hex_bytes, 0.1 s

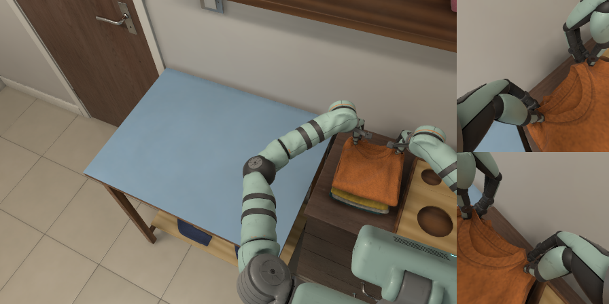R 439 1031 648, -15 99 -3, 33 8 94, 0, tips 12 37 103, 18 44 105, 1 43 105. L 321 1031 697, 11 97 -22, -51 -13 -85, 0, tips 13 -34 106, 18 -47 106, 5 -46 106. Base. Camera 1125, -8 83 55, 100 10 0

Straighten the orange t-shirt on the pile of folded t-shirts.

7F980280C800800800FFF80080080080080080080080080080180080C800800800FFF800800800800800800800800800800800800
